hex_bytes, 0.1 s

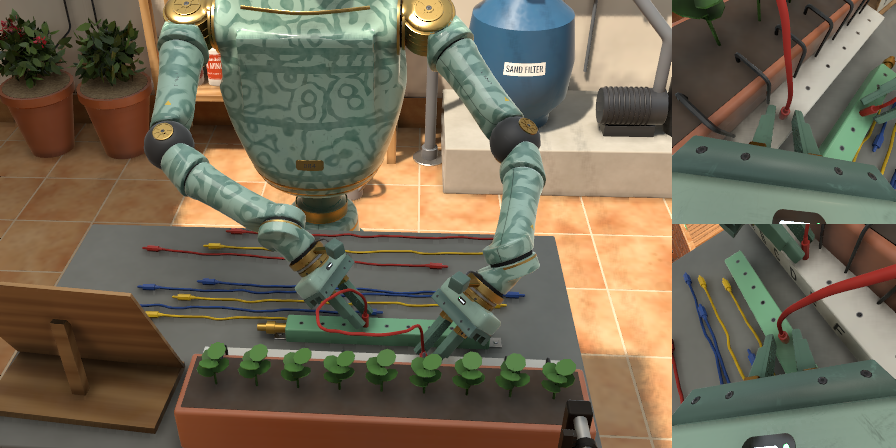R 13 940 1066, 63 71 -29, -44 2 -90, 24. L 120 934 958, -65 69 -32, -44 0 90, 24. Base. Camera 993, -2 57 82, 100 3 0

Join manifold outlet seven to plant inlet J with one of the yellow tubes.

7FF8007D5800800800C7D8058017E3800800800C7F800800800
